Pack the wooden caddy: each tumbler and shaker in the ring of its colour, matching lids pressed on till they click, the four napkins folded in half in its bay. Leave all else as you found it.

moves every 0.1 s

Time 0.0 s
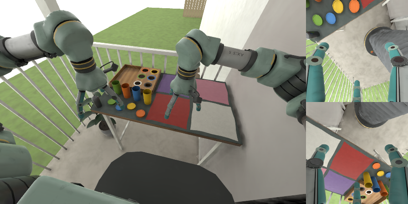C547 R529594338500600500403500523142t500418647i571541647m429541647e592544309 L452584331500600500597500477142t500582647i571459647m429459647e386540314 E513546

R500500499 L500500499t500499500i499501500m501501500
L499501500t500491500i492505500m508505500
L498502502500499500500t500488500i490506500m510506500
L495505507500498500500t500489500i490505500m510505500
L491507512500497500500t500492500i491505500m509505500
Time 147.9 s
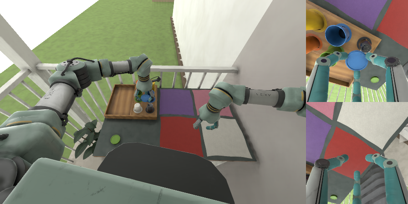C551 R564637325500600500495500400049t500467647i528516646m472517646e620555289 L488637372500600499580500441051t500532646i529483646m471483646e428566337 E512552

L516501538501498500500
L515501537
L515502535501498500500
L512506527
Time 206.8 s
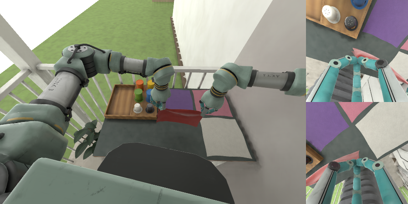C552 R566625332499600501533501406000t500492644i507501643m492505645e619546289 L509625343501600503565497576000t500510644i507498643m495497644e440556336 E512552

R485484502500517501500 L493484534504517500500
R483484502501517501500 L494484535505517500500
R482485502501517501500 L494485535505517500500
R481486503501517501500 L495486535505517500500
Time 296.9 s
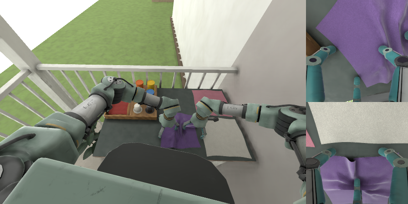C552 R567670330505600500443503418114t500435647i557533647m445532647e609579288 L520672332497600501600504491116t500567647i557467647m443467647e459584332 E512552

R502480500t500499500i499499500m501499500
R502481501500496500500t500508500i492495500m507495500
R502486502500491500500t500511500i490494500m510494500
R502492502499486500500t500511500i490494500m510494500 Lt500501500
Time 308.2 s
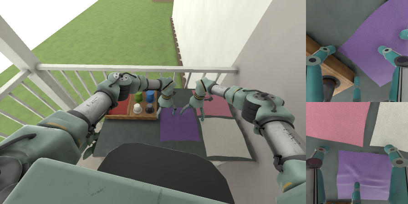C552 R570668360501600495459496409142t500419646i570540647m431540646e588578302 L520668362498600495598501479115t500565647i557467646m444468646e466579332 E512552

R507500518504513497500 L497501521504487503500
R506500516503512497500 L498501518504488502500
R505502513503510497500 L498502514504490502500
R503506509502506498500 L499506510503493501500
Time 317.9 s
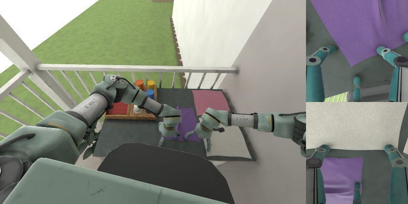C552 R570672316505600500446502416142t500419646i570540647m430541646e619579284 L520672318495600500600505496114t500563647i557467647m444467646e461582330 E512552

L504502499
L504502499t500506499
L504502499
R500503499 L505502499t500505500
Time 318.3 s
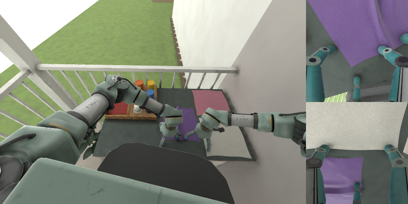C552 R570672316505600500446502416142t500419646i570540647m430541646e619579284 L521672318495600500600505496115t500566646i557467647m444467646e462583330 E512552

L505502499
L505502499
L505503499
R500502499 L505503499
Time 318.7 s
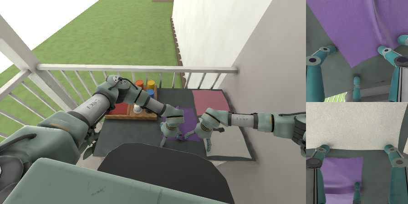C552 R570672316505600500446502416142t500419646i570540647m430541646e619579284 L522672318495600500600505496114t500564647i557467647m444467646e464583330 E512552

L505502499
R500503499m501498501 L505502499
Lt500507499
L503502499
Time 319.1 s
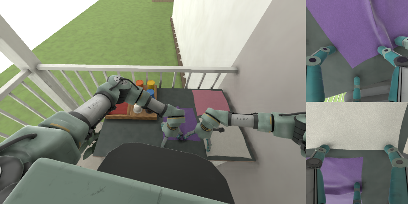C552 R570672316505600500446502416142t500419646i570540647m430541646e619579284 L524672318495600500600505496115t500565647i557467647m444467646e465583329 E512552

R500502498m501497501
hold
L501502499
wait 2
R500501499 L500500499t500504500
R500500500 L499498499
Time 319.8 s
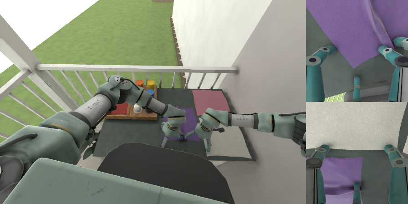C552 R570672316505600500446502416142t500419646i570540647m430540647e619579284 L524672318495600500600505496116t500567646i557467647m444467646e465583329 E512552

R500498500m502498501 L498494500t500503500
R500495499t500505500i496498500m505497501 L497489500t500496500i496502500m504503500
R500491499t500512500i490494500m511494500 L495483501t500486500i489506500m511506500
R500488499t500512500i490494500 L494479503t500486500m511506500
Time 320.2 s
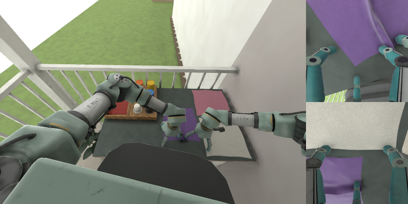C552 R569671314506600499443503418134t500425647i565538647m435537648e616577281 L522669318494600501600506492109t500565647i553469647m447470646e464580332 E512552

R501485499t500509500i491495500m509496499 L495479509501502500500t500489500i490506500m511506500
R500484499t500506500i491495500m509495500 L499482515502504500500i490506500m511506500
R498483499500502500500t500505500i490495500m510495500 L503488522503506500500t500496500i490506500m511506500
R494485498500503501500t500505500i491495500m510494500 L507494526504507500500t500495500i490506500m510506500
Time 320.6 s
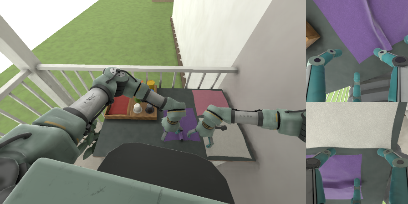C552 R569665314506600500443503418109t500435647i554531647m447531647e618574281 L522663322494600503599506489082t500554647i541476647m461477646e463574334 E512552

R491489496500506501500t500507500i491495500m510494500 L509497529504508500500t500492500i490506500m505503500
R488493496500508501500t500508500i490494500m510494500 L509498529505509500500t500489500i496503500m504503500
R486496496500509501500t500508500i490494500m510494500 L509498530505509500500t500488500i496503500m504502500
R484498496500510501500t500508500i490494500m510494500 L509498530505509500500t500496500i499501500m501501500
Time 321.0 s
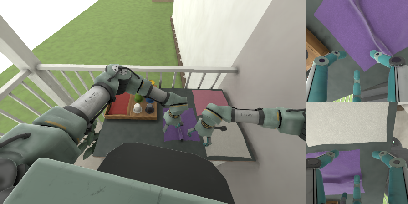C552 R566662313505600499436502423086t500444647i542525647m459524647e617574281 L525662333495600508598507479063t500542647i533481647m467481646e466572334 E512552

R484499495500510501500t500508500i490494500m510494500 L509498530505508500500t500497500i492504499m507504499
R484499495501510501500t500508500i491495500m505498500 L509498530505508500500t500497500i498501500m501501500
R484498495501510501500t500511500i495497500m505497500 L509498530505509500500t500496499i496502499m504502499
R484498495501510501500t500512500i497498500 L509497530505509500500t500490498i491505497m509505497
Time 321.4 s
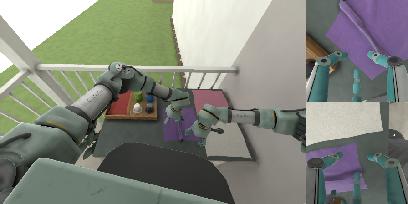C552 R561662312504600499428502430067t500453647i533519647m467519647e616576282 L529661342496599514595508471055t500539647i529483646m471483646e469570334 E512552

R485499495500510501500t500503499i494497498m506497498 L509497529505509499500t500499500i500500499m501500500
R485499496500510501500t500513496i481489493m519489493 L509498529506508499500t500500501i504498501m497498501
R484500497500510501500t500503499i497498499m503498499 L510499529506509500500
R481501497501509501500t500513498i489494497m511494497 L511499528506509500500m496498501
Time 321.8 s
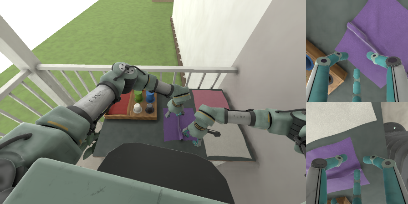C552 R555661311502600499420501441038t500466645i521512643m479512643e613578284 L533660354498598521591510460053t500536647i529483646m471483646e473570333 E512552

R479503498501508501500t500498502i510506503m490506503 L513500527506508500500
R478504499500508501500 L515501527506506500500
R478507500500508500500 L518503525505505501500
R480509500500508500500 L519504524506505501500
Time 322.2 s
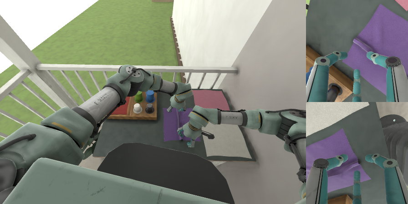C552 R548663311501600499414501449052t500465646i529517646m471517646e609582286 L539661364500596527588513454055t500536647i531483646m470482646e479571330 E512552

R485513500e486510507 L520506523506505501500
R491515500 L519507521507505501500
R495515499 L515512515
R498514499 L509516510
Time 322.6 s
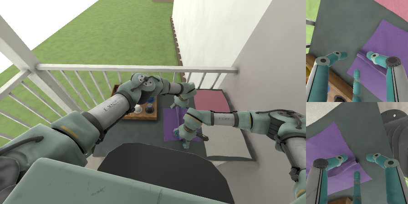C552 R544667311501600499412501453054t500465646i530518646m470518646e605585288 L546663371500594533585517450055t500536647i531483646m470482646e489576324 E512552

R499512499 L503518504
R499510499 L500516501
R500507499 L499512499
R500504499 L500508499
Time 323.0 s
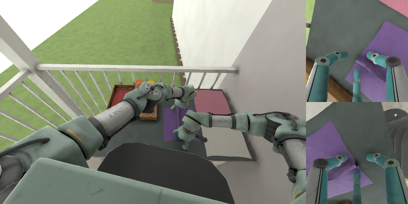C552 R544671311501600499412501453054t500465646i530518646m470518646e604588287 L547669373500594534585518450055t500536647i531483646m470482646e493582319 E512552

hold
R499501499
L499500499
hold
hold
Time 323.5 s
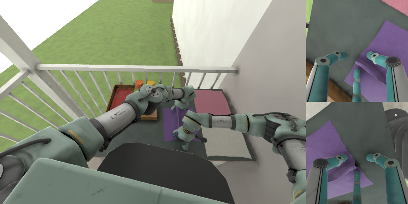C552 R544671311501600499412501453054t500465646i530518646m470518646e604588287 L547670373500594534585518450055t500536647i531483646m470482646e494583318 E512552

R498501501499502500500 L498502498501501499500
R497503502498503501500 L498504498501502499500
hold
R498502500t500502500i498499500m502499500 Lt500499500
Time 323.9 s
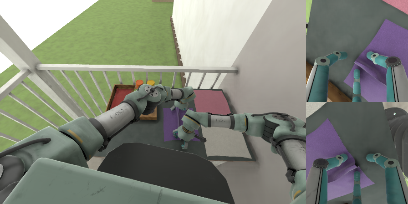C552 R543672312500600498411499455054t500465646i530518646m470518646e603589287 L547671373502594535584518449055t500536647i531483646m470482646e493584319 E512552

R499500500t500504499i496497499m504498499 Lt500495499i495503499m505503499
R499500501t500503500i498499500m502499500 L499501498t500491498i490506497m510506497
Ri498499500m501499500 Lt500487496i484509495m515509495
R499500501t500505499i493496499m506496499 L499500497t500491497i488506496m511507496
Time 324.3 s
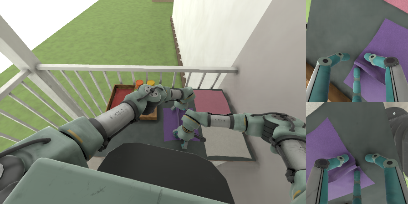C552 R543672312500600498411499455049t500468646i528516646m472516646e603589287 L547671373502594535584517448036t500527645i522487644m478487644e493584319 E512552

R499500501t500502501i498499501m501499501 L499500497t500501502i502498503m498499503
R500500501t500504501i497498501m503498501 Lt500503502i504498503m497498503
R500500501t500503501i498499501m502499501 L499500497t500498501i498501501m502501501
R500500501t500505500i496498500m504498500 Lt500497501i499501501m501500501
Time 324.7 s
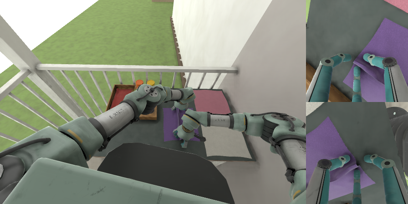C552 R543672313500600498411499455040t500472647i524514647m475514647e603589288 L547671372502594535584517448033t500526646i521488645m480488645e492584319 E512552

R499500501t500505500i496498500m504497500 L499500497
R499500501t500506500i496497500m504498500 Lt500500501i499501500m501500500
R499500501i496498500m504498500 L499500497t500495498i492505497m508505497
R500500501t500505500i495497500m504498500 L499501497t500489496i486508494m514508494
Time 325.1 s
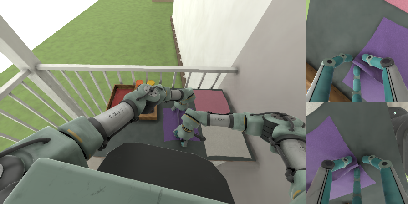C552 R543672313500600498411499455031t500478647i520512647m479512647e603589288 L547671372502594535584518448029t500523646i519489646m481489646e492584319 E512552

R499500501m504497500 L499501497
R499500501t500505500i495497500m504497500 Lt500495499i494503498m506504498
R499500501m504497500 L499500497t500504503i506497505m494497505
R500500501t500504499i496498499m503498499 L499500497t500503503i504497505m496497505
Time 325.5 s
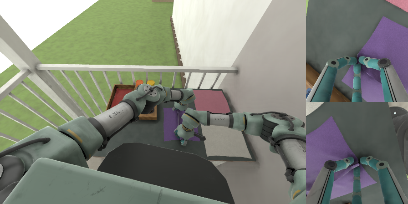C552 R543672314500600498411499455020t500482647i515509647m483509647e603589288 L546672371502594535584518448005t500514643i508496642m492496642e492584319 E512552

R499500501t500509496i490494495m510495495 L499500497t500501503i503498504m497498504
R499500501t500513494i485491491m515492492 L499500497t500497501i498501501m502501501
R499500501t500512494i485491491m515492492 Lt500496501
R500500501i490494494 L498501497t500495500
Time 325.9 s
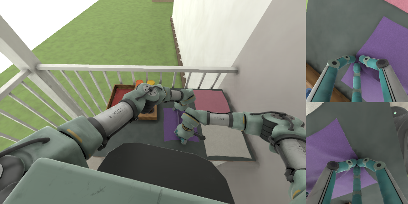C552 R543672315500600498411499455002t500491644i507504643m491505643e602589288 L547672370502594535584517448010t500515647i511494646m489494646e491583320 E512552

Lt500497498i496502498m504502498
Rt500508496i490495494 Lt500493496i490506495m509505495
R499500500 Lt500490495i486508492m514508492
Lt500492497i489506494m510506495
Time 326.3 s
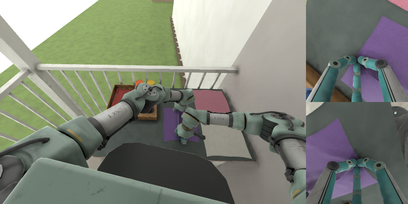C552 R543672315500600498411499455002t500491644i507503643m491505643e603589288 L546672370502594535584518448004t500511645i509495646m492496645e491583320 E512552

Lt500493497i489506494m510506495
Rm511494494 Lm510506494
R500500500 Lt500492496i488507493m511506494
Lm511506493
Li487507492
Lm512506493
L499500498t500491496m512507493
Li486507492
